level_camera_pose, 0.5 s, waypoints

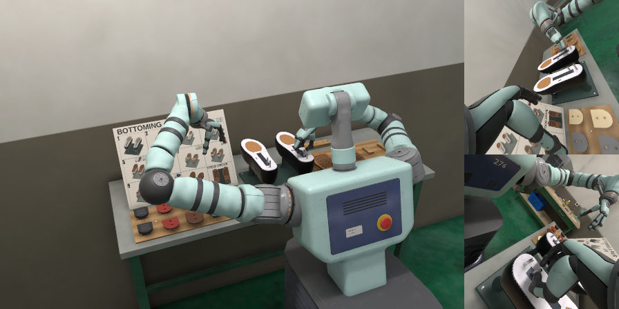R 229 751 1269, 0 100 0, -89 0 -46, 6, tips 15 26 90, 15 53 92, 5 36 61. L -85 664 1185, 0 100 0, -58 0 -82, 81, tips 13 10 103, 18 -89 104, 3 -90 105. Base. Camera 913, -2 51 86, 100 4 0
R557688567500600500411500454006t500500500i500500500m500500500 L479666546500600500442500418081t500500500i500500500m500500500 B500500500

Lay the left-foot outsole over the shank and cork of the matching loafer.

R571679576500600500411500454006 L479666546500600500442500419081 B500500499
